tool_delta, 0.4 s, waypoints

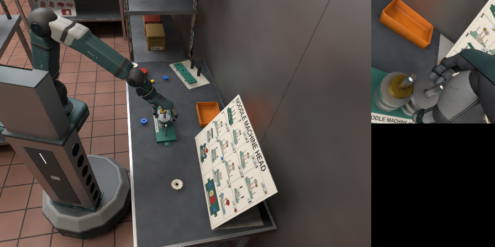R -41 802 774, 0 100 0, 98 0 -18, 57, tips 15 11 125, 24 84 125, 6 83 125. Base. Camera 883, 5 73 68, 100 -7 0

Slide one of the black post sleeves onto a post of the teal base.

R500500478500500500478t501511500i500488500m500488501 B500500500
